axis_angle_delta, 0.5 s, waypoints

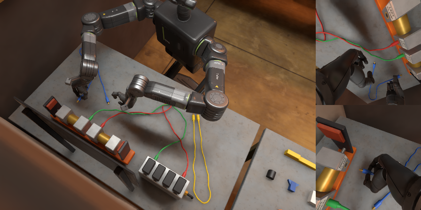R 639 -111 907, 29 38 -88, 20 -92 -34, 2, tips 18 34 106, 18 58 108, 7 45 62, -10 42 56, -22 41 51. L 531 44 976, 33 -82 -47, 14 -45 88, 14, tips 17 -26 107, 18 -68 108, 6 -43 74, -10 -41 66, -21 -39 60. Base. Camera 748 528 1943, -32 -30 -90, -72 69 2

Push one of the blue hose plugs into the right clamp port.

right position: 1.6 0.5 -0.8; rotation: -0.38 0.57 -0.73 0.2; gripper: 0.0; thumb: 0.1 1.0 -0.5; index: 0.3 -1.2 -0.7; middle: 0.0 0.0 0.1; ring: 0.0 0.1 -0.1; little: 0.0 0.1 0.0
left position: 0.0 0.1 0.0; rotation: 0.28 -0.52 -0.81 0.1; thumb: 0.0 0.0 0.0; middle: 0.0 -0.1 -0.1; ring: 0.0 0.0 0.0; little: 0.0 0.0 0.0
base: 0.0 0.0 0.0
